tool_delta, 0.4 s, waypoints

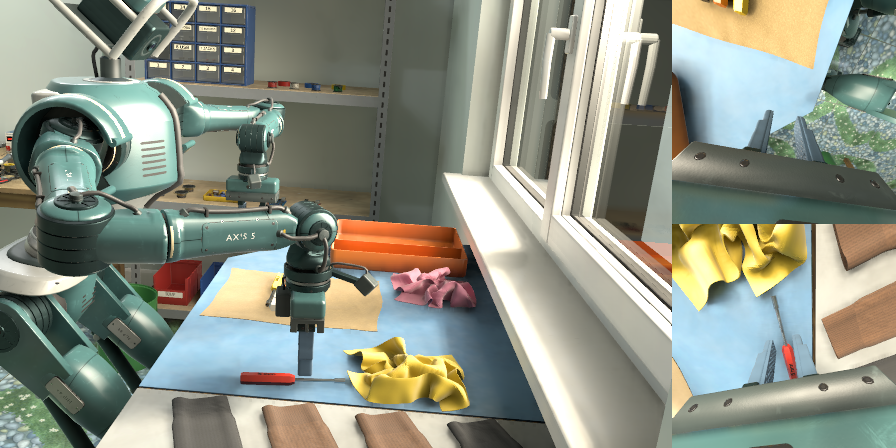R -18 464 872, 1 100 1, 5 1 -100, 25. L -163 434 1413, 1 100 0, -100 1 7, 31. Base. Camera 1242, 2 28 96, 100 -6 0

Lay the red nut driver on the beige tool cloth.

R502501524500500501500 B500500500
